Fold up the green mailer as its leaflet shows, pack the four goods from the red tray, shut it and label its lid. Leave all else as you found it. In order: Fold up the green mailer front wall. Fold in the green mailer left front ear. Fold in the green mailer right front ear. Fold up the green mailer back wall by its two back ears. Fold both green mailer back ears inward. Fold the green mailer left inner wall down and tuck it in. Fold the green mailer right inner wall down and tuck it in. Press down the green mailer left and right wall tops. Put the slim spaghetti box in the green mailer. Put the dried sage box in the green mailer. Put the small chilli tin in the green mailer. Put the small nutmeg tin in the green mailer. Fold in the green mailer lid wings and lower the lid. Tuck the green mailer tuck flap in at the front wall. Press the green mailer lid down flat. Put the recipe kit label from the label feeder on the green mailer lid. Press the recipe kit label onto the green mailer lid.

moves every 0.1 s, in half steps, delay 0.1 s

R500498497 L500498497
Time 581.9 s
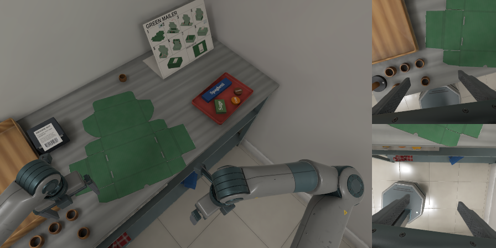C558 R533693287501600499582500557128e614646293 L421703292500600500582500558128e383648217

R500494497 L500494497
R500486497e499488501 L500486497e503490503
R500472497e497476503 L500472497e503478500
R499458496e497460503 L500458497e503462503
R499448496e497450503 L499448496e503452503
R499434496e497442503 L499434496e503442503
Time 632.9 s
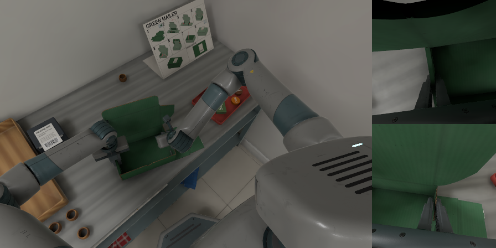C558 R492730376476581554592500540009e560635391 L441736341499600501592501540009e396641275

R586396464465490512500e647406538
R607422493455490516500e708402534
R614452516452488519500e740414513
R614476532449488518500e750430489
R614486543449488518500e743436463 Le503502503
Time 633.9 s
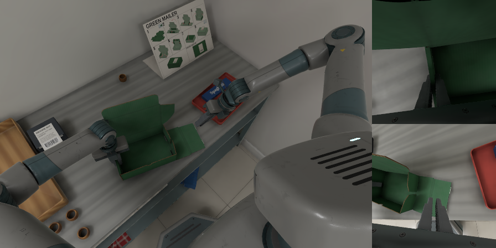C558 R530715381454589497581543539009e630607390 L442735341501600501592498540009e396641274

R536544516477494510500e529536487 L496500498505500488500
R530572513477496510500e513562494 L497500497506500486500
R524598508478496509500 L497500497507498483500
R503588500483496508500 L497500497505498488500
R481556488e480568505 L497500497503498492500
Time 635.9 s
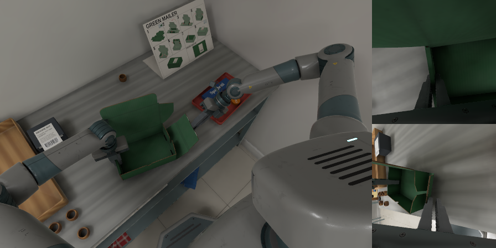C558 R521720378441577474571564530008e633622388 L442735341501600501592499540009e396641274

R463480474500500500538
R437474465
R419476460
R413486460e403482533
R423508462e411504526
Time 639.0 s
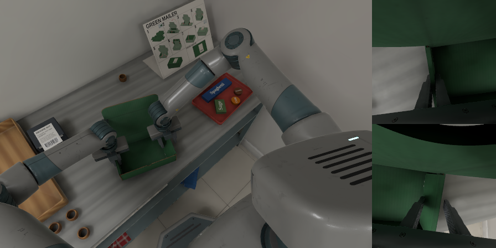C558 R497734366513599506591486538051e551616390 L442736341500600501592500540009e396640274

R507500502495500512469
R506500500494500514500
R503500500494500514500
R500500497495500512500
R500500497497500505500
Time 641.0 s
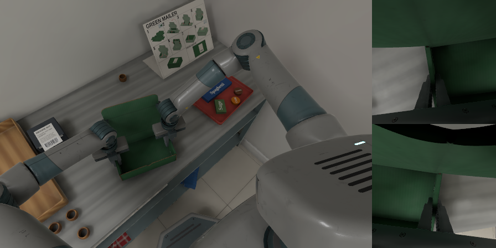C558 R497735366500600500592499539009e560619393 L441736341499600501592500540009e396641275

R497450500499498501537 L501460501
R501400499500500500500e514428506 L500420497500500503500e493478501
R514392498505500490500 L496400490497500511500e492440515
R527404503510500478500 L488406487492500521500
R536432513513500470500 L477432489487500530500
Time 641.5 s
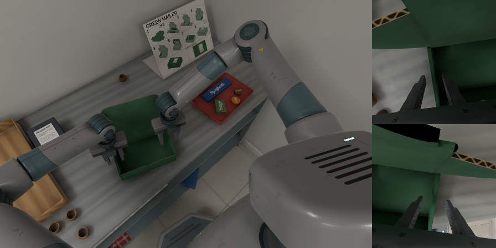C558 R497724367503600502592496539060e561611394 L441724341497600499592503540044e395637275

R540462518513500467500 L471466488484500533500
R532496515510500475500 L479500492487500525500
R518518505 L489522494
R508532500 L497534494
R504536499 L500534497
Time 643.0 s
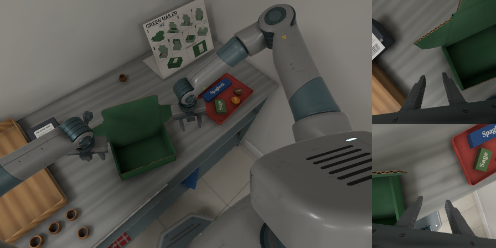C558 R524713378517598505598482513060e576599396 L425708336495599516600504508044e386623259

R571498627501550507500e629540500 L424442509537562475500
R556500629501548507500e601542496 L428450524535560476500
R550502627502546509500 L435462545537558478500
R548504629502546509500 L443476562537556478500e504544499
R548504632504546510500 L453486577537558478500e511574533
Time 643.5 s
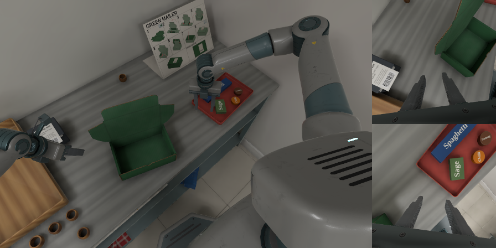C558 R538713405512599500597489477060e604606396 L409698340525590537592490463044e381621232

R551508635504548510500 L467494589538560477500e520592568
R557514636504550510500 L483498593540562475500
R566526634504552510500 L515500591541564474500
R576540630505552509500 L546500585542564475500
R582552625504546507500 L580500571539560478500
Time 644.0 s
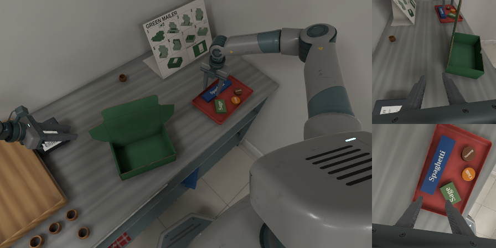C558 R549716433504600498582496444060e613611395 L405697358558571540564490424044e385637246

R582556612504538507500 L590500556532550482500
R557540575 L570500534522532488500
L537500515
R507502507503502500500
hold
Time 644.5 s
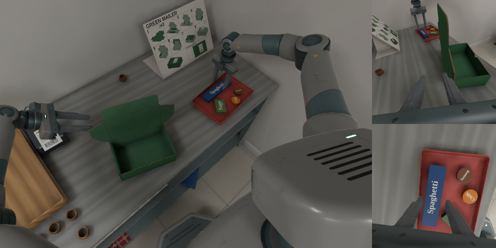C558 R561725451500600499569499428060e614620395 L418697368575557533540500408044e394647264

L499498496500500500500
hold
hold
hold
hold
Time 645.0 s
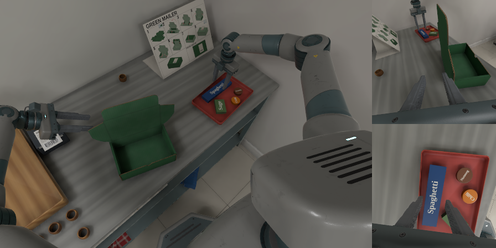C558 R561725451500600500569499428060e614620395 L418697368575557533540500408044e394647265

R499498496 L499498496
R499498496
hold
hold
R500502497
R500524497e483514502
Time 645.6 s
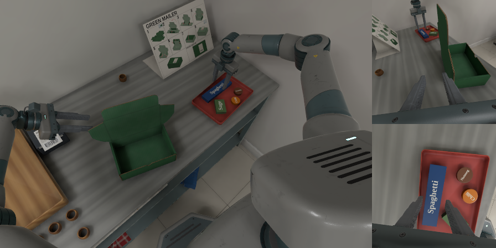C558 R561725451500600500569499428060e614620395 L418697368575557533540500408044e394647265

R500548497e473528503 Le502494511
R500568497e467540502
R499570499
R501550499501500501500
R501524499
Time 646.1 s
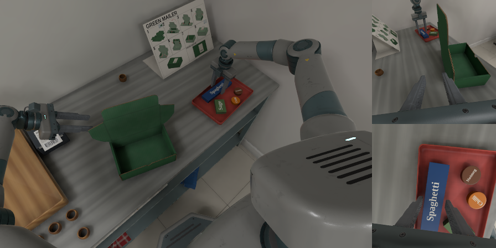C558 R561737451500600499569499428060e610625395 L418697368575557533540500408044e393646265

hold
hold
R500498497
hold
R500498497500500500497
hold
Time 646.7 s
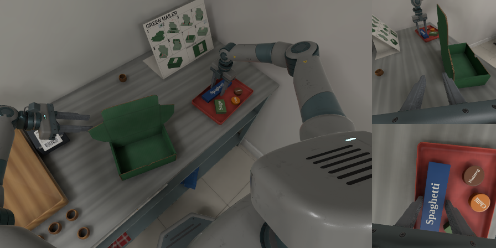C558 R561738451500600500569500428060e609627395 L418697368575557533540500408044e393646265

R500496497500500500497
hold
R500498497501500499497
R500498497
R500498497500500500497
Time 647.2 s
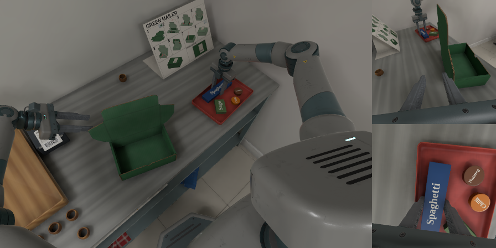C558 R561738451500600500569500428051e609627395 L418697368575557533540500408044e393646265

hold
hold
hold
R500468497
R499416496
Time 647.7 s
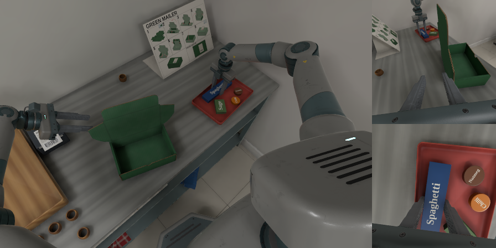C558 R561739451500600500569500428050e609627395 L418697368575557533540500408044e393646265

R490378477500504500500
R478372439499508499500
R460404399497512497500e533434495
R448442370496516498500e519450494
R440470352495516497500e500466500
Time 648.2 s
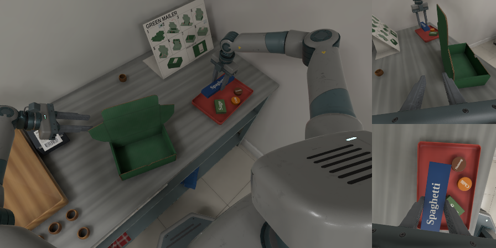C558 R557718441501600500566499424050e617614394 L418697368575557533540500408044e393646265

R438486344495516497500e493476501
R437490342495516497500e478488506
R435492341493516498500e470490508
R435488341493516498500e458492510
R435490341493516498500e447494513
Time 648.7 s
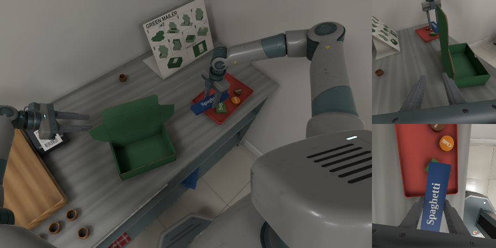C558 R544715409503600497556496417050e617608394 L418697368575557533540500408044e393646265

R432490343493516498500e430498514
R428490347493516498500e417498515
R412492359495516497500
R391492381495516497500
R371492401496516498500
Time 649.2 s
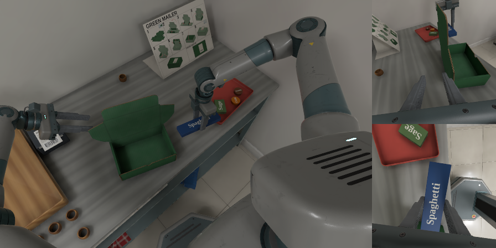C558 R528713378504600493546492411050e602607397 L418697368575557533540500408044e393646265

R357492416494512500500e343510498
R353494422e339508488
R351492424
R353494425
R353494425
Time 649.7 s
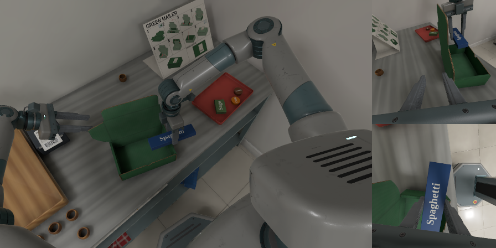C558 R497712360505599491539489409050e569609396 L418697368575557533540500408044e393646265

R369518432
R399558440
R439600455e421574463
R475626472501502501500
R497618484
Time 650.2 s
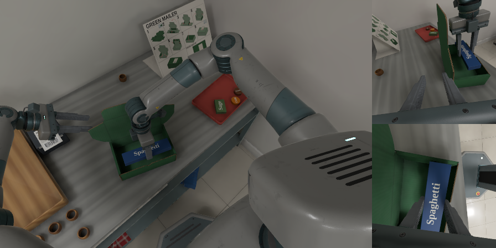C558 R475720348505599490540489409050e542618387 L417697368575557533540500408044e393646265

R506590492
R506554495
hold
hold
hold
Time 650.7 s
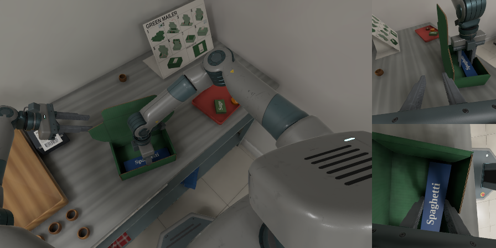C558 R474738346505599491539490408050e539629384 L418697368575557533540500408044e393646265

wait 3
R503498500
R504498502
R505498503
hold
hold
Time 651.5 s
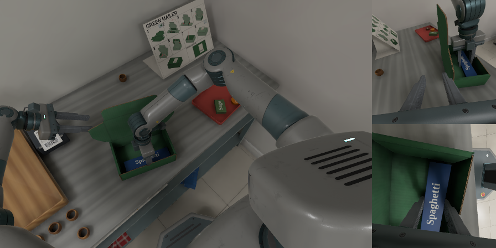C558 R474738346505599491539490408050e539630384 L418697368575557533540500408044e393646265

hold
hold
R503498497499500501506
hold
hold
hold
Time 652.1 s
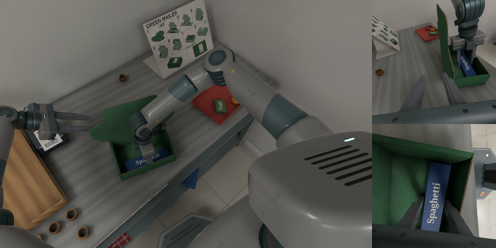C558 R474738346504599491539490408056e539630384 L418697368575557533540500408044e393646265

R501468501
R500416508
R512372519
R538360533e549400531
R577388547501494499500e579414537
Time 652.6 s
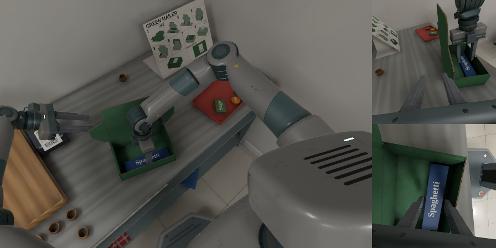C558 R474727348504599490539490408056e542623386 L417697368575557533540500408044e393646265

R613432560504484499500
R639470569504470499500
R652492571507458499500
R656498572510448499500e637476528
R655500571511442498500e635474519
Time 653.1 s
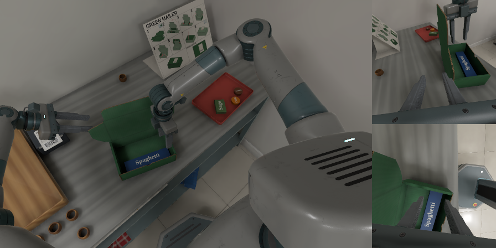C558 R493713359504600493549492413056e564609395 L418697368575557533540500408044e393646265

R650498578511440498500e638474511
R644500586511440498500e639482502
R627500603511440498500e636482496
R603504625511440498500e628508490
R586506641511440498500e614516487
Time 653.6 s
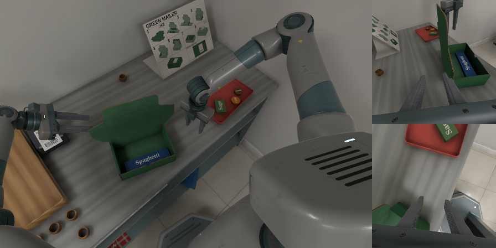C558 R527713378505600504583498444056e595604397 L418697368575557533540500408044e393646265

R578514647511440498500e599518484
R584522642511440498500e593524481
R598536630513440499500e596536476
R608546618513446499500e598540472
R617554610510456499500e591544467
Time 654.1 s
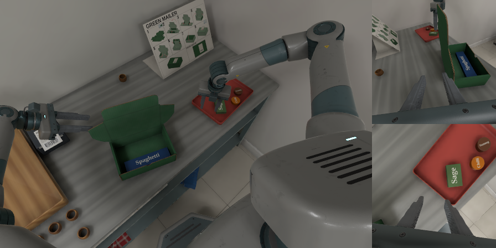C558 R545717408502599512599500485056e619609393 L418697368575557533540500408044e393646265

R599546586510468499500e571544471
R562528552e541532482
Re513518494
R504500504501498499500
hold
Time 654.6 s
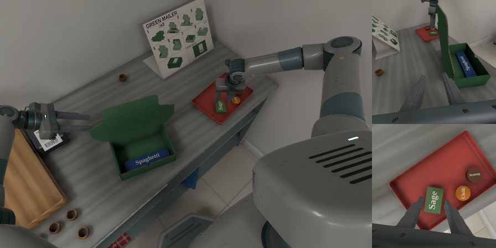C558 R563726424499598517600500507056e633616388 L418697368575558533540500408044e393646265

hold
hold
hold
hold
R499496496
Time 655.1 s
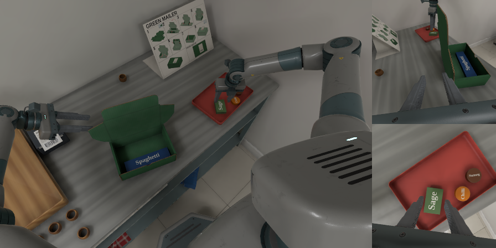C558 R563726424499598517600500507056e633616388 L418697368575557533540500408044e393646265

R496496496
hold
hold
R500498497
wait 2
R503520495500500500509
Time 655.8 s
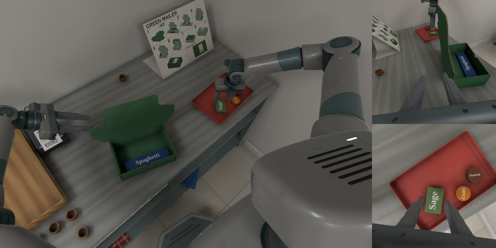C558 R562725424499598517600500507056e633616388 L418697368575557533540500408044e393646265

R506540492
R506550492
R503548495
R500544497
R499540496
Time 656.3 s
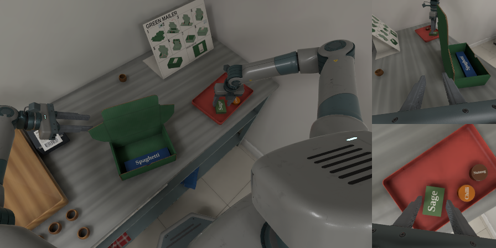C558 R563734423499598517600500507065e631619389 L418697368575557533540500408044e393646265

R500526497501500501500
R500512497
hold
hold
R500498497500500500497
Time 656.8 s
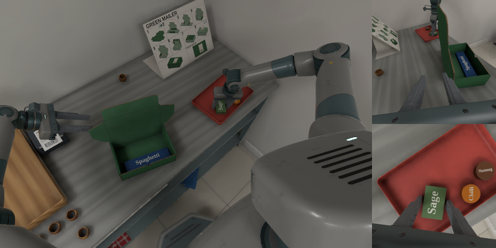C558 R563738423499598518600500507065e630622389 L418697368575557533540500408044e393646265

R500498497500500500496
hold
R501498499500500500497
hold
R501498499500500500497
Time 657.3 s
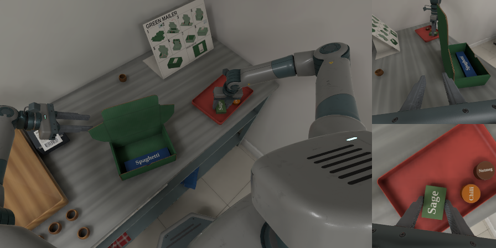C558 R563738423499598518600500507058e630622389 L418697368575557533540500408044e393646265

hold
R500498497500500500497
hold
hold
R500488497
R499440496500498500500
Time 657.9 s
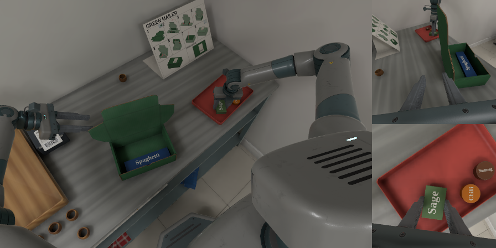C558 R563738423499598517600500507053e630622389 L418697368575557533540500408044e393646265

R493388490500496500500e527446492
R472370460500492500500e522440494
R449388422500486500500e500452503
R426428387500484500500e471472513
R410458369500482500500e442486525
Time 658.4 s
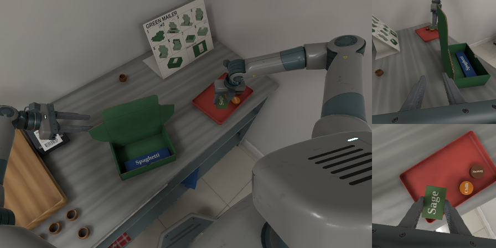C558 R558718415497598518599501512053e634614388 L418697368575557533540500408044e393646265

R402478357499482499500e420498534
R399484357499482499500e400504538
R396486357500482500500e379506539
R390486365499482501500e359506535
R373488385499480501500
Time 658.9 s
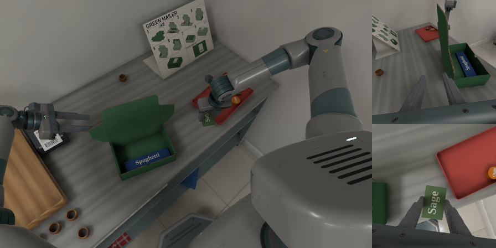C558 R539714389496598518597500524053e618613394 L418697368575557533540500408044e393646265

R355490410499480501500
R341492430499480501500
R336492443499482501500e322506496
R336492448e324502483
R334490450500494500500
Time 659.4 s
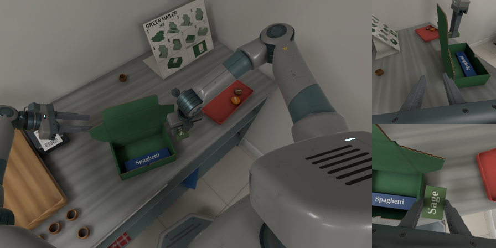C558 R505712369493598516592500538053e582614397 L418697368575557533540500408044e393646265

R334492450
R338502454
R364540468
R399584486
R442620501500500503500
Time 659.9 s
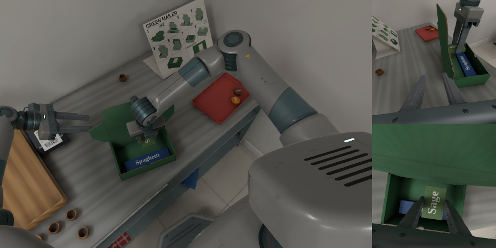C558 R474713361494599516592499540053e547617389 L417697368575557533540500408044e393646265

R475630509
R497608508
R504576504
R504540502
hold
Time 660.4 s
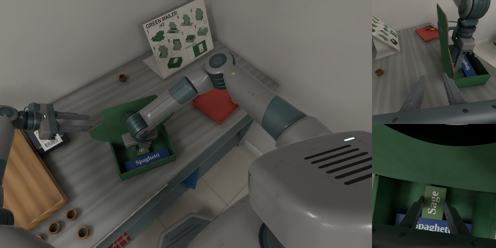C558 R466737361493599516592500540053e540633384 L418697368575557533540500408044e393646265

hold
hold
hold
hold
hold
hold
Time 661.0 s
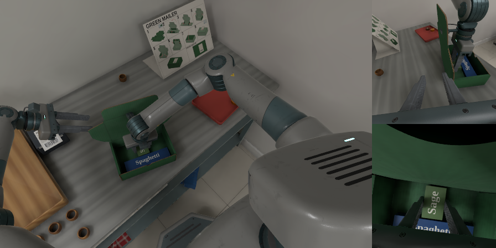C558 R466738361493598516592500540053e540635383 L418697368575557533540500408044e393646265

R506498500
hold
hold
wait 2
R503498500500500500506
hold
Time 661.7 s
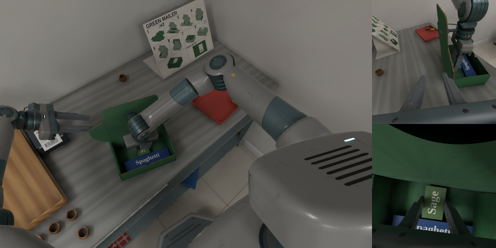C558 R466738361493598516592500540053e541635384 L418697368575557533540500408044e393646265

hold
hold
R503468495
R506418486
R524374484e518412524
R550360487
